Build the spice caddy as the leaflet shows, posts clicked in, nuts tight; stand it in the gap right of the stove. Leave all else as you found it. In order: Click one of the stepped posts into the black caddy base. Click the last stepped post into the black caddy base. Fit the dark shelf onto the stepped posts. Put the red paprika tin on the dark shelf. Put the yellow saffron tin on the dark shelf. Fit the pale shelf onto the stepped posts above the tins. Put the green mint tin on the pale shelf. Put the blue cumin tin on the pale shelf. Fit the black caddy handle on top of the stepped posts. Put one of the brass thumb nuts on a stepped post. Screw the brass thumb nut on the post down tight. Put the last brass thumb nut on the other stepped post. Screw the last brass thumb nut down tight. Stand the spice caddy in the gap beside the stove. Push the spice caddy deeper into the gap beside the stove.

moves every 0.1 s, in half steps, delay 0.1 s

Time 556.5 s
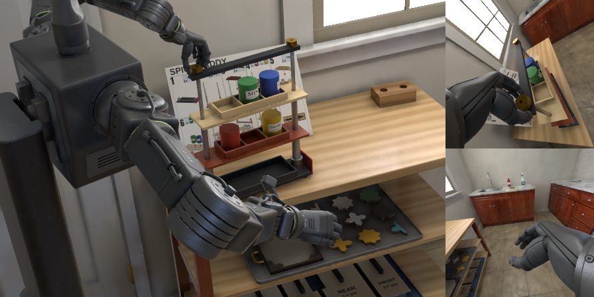C532 R527737547509571570599500487024t513521604i518558606m503558605r489558603l477560591e480663462 L463706679500600500428500430037t513486604i518436605m503436605r489435602l477434592e378650695

hold
Lt500495500i500505500m500505500r500505500l500505500
hold
Li500505500m500505500r500505500l500505500
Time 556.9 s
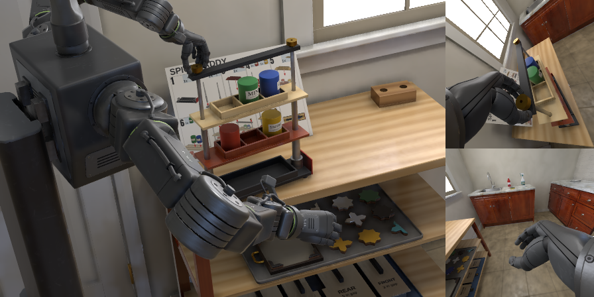C532 R527737547509571570599500487024t513521604i518558606m503558605r489558603l477560591e480663462 L463706679500600500428500430030t513482604i518439605m503439605r489439602l477438592e378650695

Lt500497500i500505500m500505500r500505500l500505500
Lt499497500
Lt499497500i500501500
Lt500497499i500504499r500505500l500504500
Lt501488497i500509498m500504498r500505500l500504500
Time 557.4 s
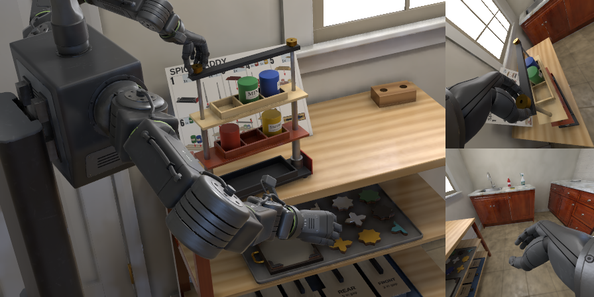C532 R527737547509571570599500487024t513521604i518558606m503558605r489558603l477560591e480663462 L463706679500600500428500430025t513480604i518441606m503443606r489444602l477442592e379650695

Lt502480493i499513496m500506497
Lt502478493i499514496m500507497l500502500
L498500500500506500500t502478493i499515496m500507498r500502500l500502500
L498500500500520500500
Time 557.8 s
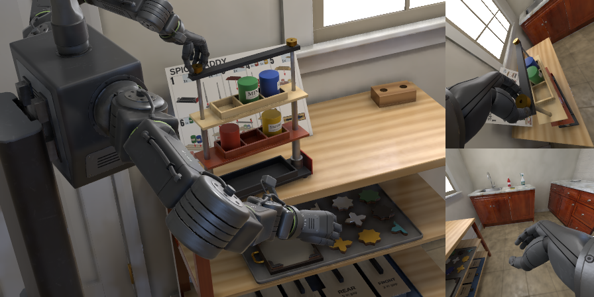C532 R527737547509571570599500487024t513521604i518558606m503558605r489558603l477560591e480663462 L463706679500600500428500430022t513478604i518442605m503444605r489448602l477446592e378650695

L498500500500540500500
L498500500500562500500t501480494i500514496
L496500500498582500500t501484495i500512497m501505498
L496500500498602500500t500487496i500510497
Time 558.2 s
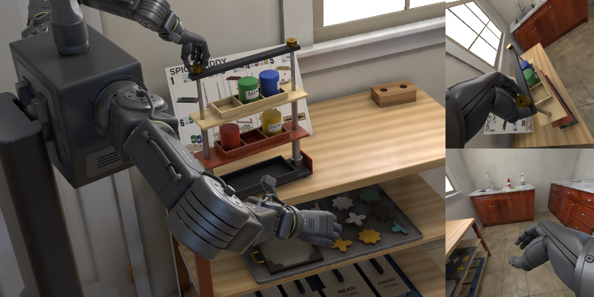C532 R527737547509571570599500487024t513521604i518558606m503558605r489558603l477560591e480663462 L463706679499600500417500445022t513478604i518443606m503444605r489450602l477448592e374652695

L496500500500616498500t500490498i499508498m501504499
L498500500500622498500t500492498
L498500500500624496500t500490498i499510498e514496503
L498500500498624498500t500488497
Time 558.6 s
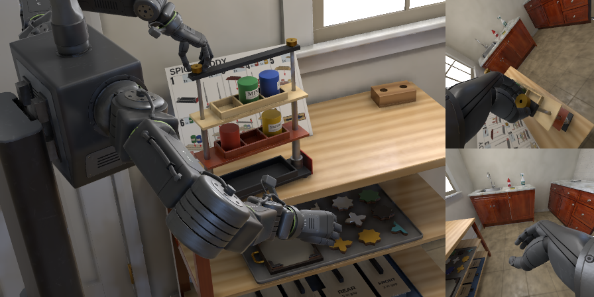C532 R527737547509571570599500487024t513521604i518558606m503558605r489558603l477560591e480663462 L463707679498600501400498504023t513478604i518442606m503443605r489450602l477448592e367656693

L498500500498626498500t501485496i499512497m500506498
L498500500498628498500
L498500498498622498500t500487496e588484513
L498500498496610498500
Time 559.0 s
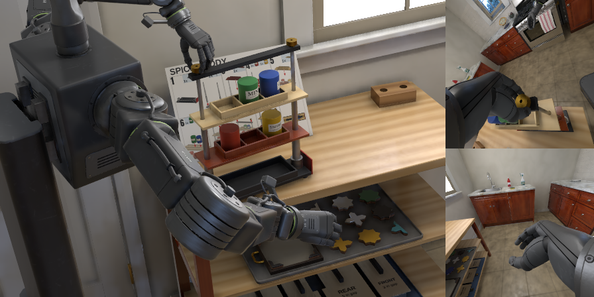C532 R527737547509571570599500487024t513521604i518558606m503558605r489558603l477560591e480663462 L463706679499600502427498568022t514478604i517442606m503444605r489450602l477448592e375654695

L498500498498584500500
L498500498498550500500
Lt499485496
hold
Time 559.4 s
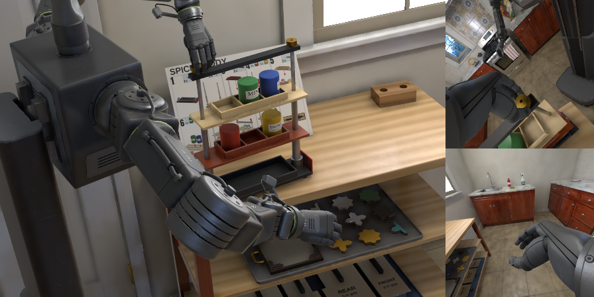C532 R527737547509571570599500487024t513521604i518558606m503558605r489558603l477560591e480663462 L464706679500600500470500595022t514478604i517442606m503444605r489450602l477448592e386652696

hold
hold
L498500500500494500500t500489497i500509498m501504499
L498500500500482500500t500496499i500503499m500501499
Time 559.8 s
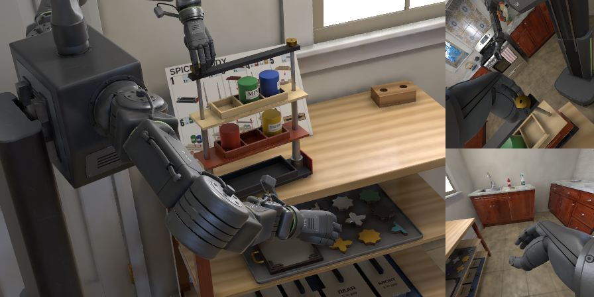C532 R527736547509571570599500487024t513521604i518558606m503558605r489558603l477560591e480663462 L463706679500600500473500596022t513479604i517442606m503444605r489450602l477448592e387652696

L496500500500458500500t500501500i500499500m500499500r500499500l500499500
L496500500500432500500t500501500i500499500m500499500r500498500l500498500
L496500500500406500500t500502500i500498500m500498500r500497500l500497500e431504491
L498498500500388500500t501502500i499498500m500498500r500497500l500497500
